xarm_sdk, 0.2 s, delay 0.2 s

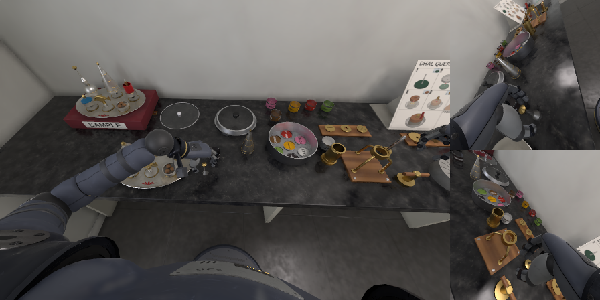R 516 -591 174, 0 0 -100, 82 58 0, 26, tips 15 26 125, 24 68 125, 6 67 126, -10 40 66, -21 39 59. L 429 133 57, 0 0 -100, -62 78 0, 51, tips 15 -14 124, 23 -80 125, 6 -80 125, -10 -40 66, -21 -39 59. Base. Head 8 54. Camera 123 10 603, 58 8 -81, 14 -99 0
right.set_servo_cartesian([516.4, -591.1, 174.0, -180.0, 0.0, 125.1])
right.set_gripper_position(235)
right.move_thumb(15.4, 26.0, 124.8)
right.move_index(24.2, 67.6, 125.2)
right.move_middle(6.1, 67.3, 125.7)
right.move_ring(-10.0, 40.3, 66.1)
right.move_little(-21.2, 39.4, 59.2)
left.set_servo_cartesian([428.8, 132.7, 57.2, -179.9, -0.2, -141.7])
left.set_gripper_position(449)
left.move_thumb(14.8, -14.2, 124.4)
left.move_index(23.4, -79.6, 125.5)
left.move_middle(6.2, -80.3, 125.3)
left.move_ring(-10.0, -40.4, 65.7)
left.move_little(-21.3, -39.5, 58.9)
base.move(0.0, 0.0, 0.0)
head.move(8.1, 53.9)

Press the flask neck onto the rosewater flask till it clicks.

right.set_servo_cartesian([516.4, -591.2, 173.9, -180.0, 0.0, 125.1])
right.move_thumb(15.4, 25.2, 124.8)
right.move_ring(-10.1, 40.6, 66.1)
right.move_little(-20.9, 39.3, 59.1)
left.set_servo_cartesian([428.8, 132.3, 26.5, -179.8, 0.0, -141.7])
left.set_gripper_position(316)
left.move_thumb(15.9, -24.5, 123.4)
left.move_index(23.8, -71.9, 124.5)
left.move_middle(6.1, -72.8, 124.3)
left.move_ring(-10.0, -40.4, 64.5)
left.move_little(-21.4, -39.4, 57.6)
